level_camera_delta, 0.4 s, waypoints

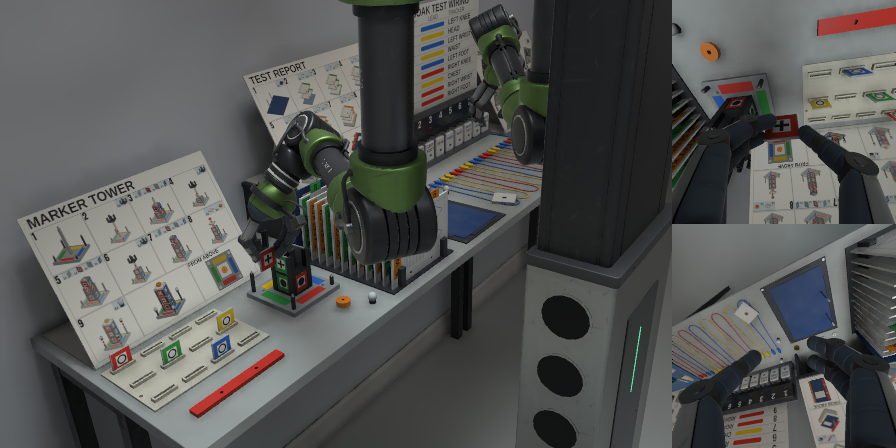R 328 452 1497, -16 95 27, -86 0 -50, 50, tips 0 -34 145, 12 33 146, -12 33 146. L -164 566 1102, -20 96 19, -80 -4 -60, 29, tips 0 24 145, 12 -17 145, -12 -27 147. Base. Camera 715, -3 43 90, 100 6 0

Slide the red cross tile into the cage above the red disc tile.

R500500501500500500499t500500500i500500500m500500500 L549498584500500499485t500494498i500500500m500511497 B500500500
